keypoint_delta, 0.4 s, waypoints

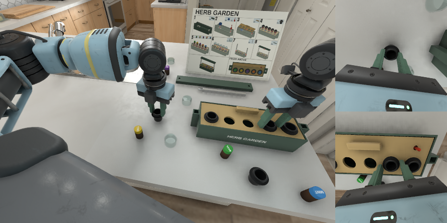R 314 343 271, -1 100 2, 100 1 7, 46. L -37 381 358, 1 100 1, 91 -1 -42, 34. Base. Head 26 47. Camera 1342, 0 73 68, 100 0 0

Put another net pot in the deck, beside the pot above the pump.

R508473491501500500501500500 L505459499471500513530500486 B500500500 E499499
